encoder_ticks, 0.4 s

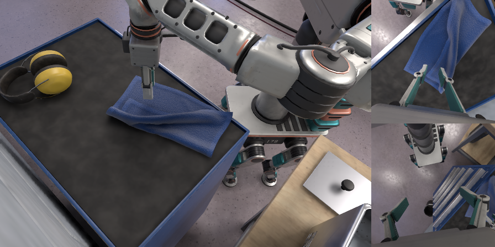R joints 118 10 -84 107 -97 112 -118, 342 12 1183, 0 0 -100, 0 100 0, 144. L joints 100 39 -95 80 136 -114 74, 620 301 1048, -2 0 -100, 7 100 0, 36. Torso joints 326. Camera 601 775 1596, -11 -54 -83, -99 5 10
3395,2166,1097,3270,946,3328,710,144,3187,2492,965,2953,3591,748,2888,36,326

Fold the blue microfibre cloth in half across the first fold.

3395,2166,1098,3270,947,3327,710,144,3158,2393,947,2771,3558,799,2972,36,326
